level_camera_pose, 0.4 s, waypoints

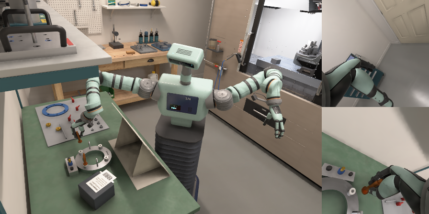R -403 743 935, 0 100 1, -100 0 4, 0, tips 11 32 104, 22 47 106, 5 42 104. L 541 578 829, 0 100 0, -20 0 98, 81, tips 13 10 103, 18 -89 104, 3 -90 105. Base. Camera 882, 2 50 87, 100 -5 0
R399686484500600501400500504000t500500500i500500500m500500500 L635644457500600500480500598081t500500500i500500500m500500500 B500500500

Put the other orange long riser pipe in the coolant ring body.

R400695480500600500400500501000t503512495i496489495m500498499 L635644457500600500481500598081
